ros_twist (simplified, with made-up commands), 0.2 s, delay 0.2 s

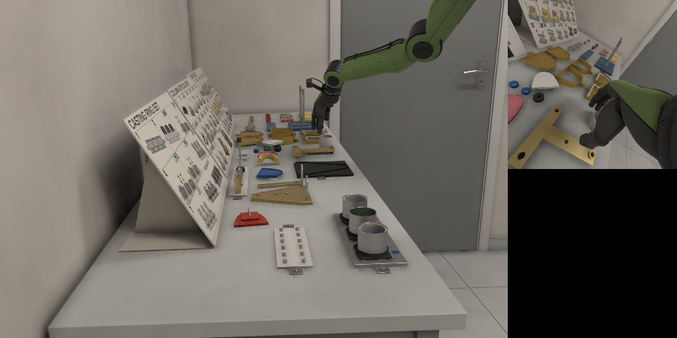R 513 -558 82, 13 4 -99, 27 -96 0, 58, tips 15 10 124, 24 83 125, 6 83 125, -10 40 66. Base. Camera 328 993 406, 25 -93 -28, -97 -25 -4

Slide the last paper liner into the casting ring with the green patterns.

twist: {linear: {x: 0.002, y: 0.002, z: 0.001}, angular: {x: 0.00, y: 0.00, z: 0.00}}
gripper: {position: 0.059}
thumb: {thumb_x: 0.000, thumb_y: 0.000, thumb_z: 0.000}
index: {index_x: 0.000, index_y: 0.000, index_z: 0.000}
middle: {middle_x: 0.000, middle_y: 0.000, middle_z: 0.000}
ring: {ring_x: 0.000, ring_y: 0.000, ring_z: 0.000}
cmd_vel: {linear: {x: 0.039, y: 0.000}, angular: {z: -0.10}}
